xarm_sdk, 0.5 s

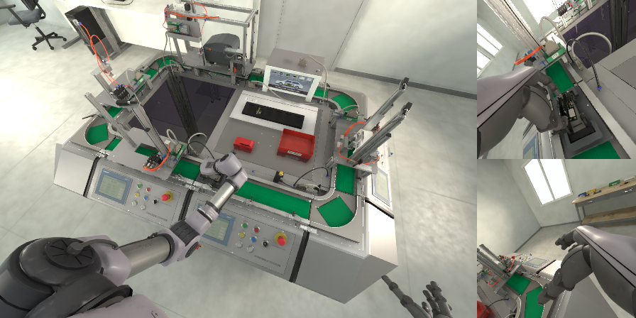R 442 -377 299, 77 37 -51, 45 -89 3, 96, tips 15 -12 123, 26 105 124, 5 106 125, -16 106 122, -40 102 103. L 454 381 85, 4 8 -100, 29 -96 -6, 29, tips 14 -16 124, 23 -76 125, 5 -45 63, -12 -43 56, -28 -40 51. Base. Head 36 60. Camera 214 39 885, 41 29 -87, 59 -81 0
right.set_servo_cartesian([442.2, -377.0, 299.0, 177.0, -59.0, 29.4])
right.set_gripper_position(850)
right.move_thumb(15.0, -12.0, 123.1)
right.move_index(25.9, 105.4, 124.4)
right.move_middle(5.0, 106.3, 125.3)
right.move_ring(-16.1, 106.2, 121.7)
right.move_little(-39.7, 102.0, 103.2)
left.set_servo_cartesian([454.2, 380.9, 84.7, -176.5, -3.5, 16.6])
left.set_gripper_position(260)
left.move_thumb(13.8, -16.4, 124.4)
left.move_index(23.1, -76.3, 125.4)
left.move_middle(5.0, -45.1, 63.1)
left.move_ring(-11.8, -42.7, 56.1)
left.move_little(-27.6, -39.7, 51.2)
base.move(0.0, 0.0, 0.0)
head.move(35.8, 60.0)

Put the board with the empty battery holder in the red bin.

right.set_servo_cartesian([442.3, -376.9, 299.1, 177.0, -59.0, 29.4])
left.set_servo_cartesian([479.5, 362.3, 92.9, -169.5, -10.0, -4.9])
left.set_gripper_position(122)
left.move_thumb(15.9, -30.8, 122.3)
left.move_index(22.2, -63.1, 123.4)
left.move_middle(5.0, -45.1, 63.0)
left.move_ring(-11.6, -42.3, 56.4)
left.move_little(-27.4, -39.7, 51.2)
base.move(-0.1, 0.2, 0.0)
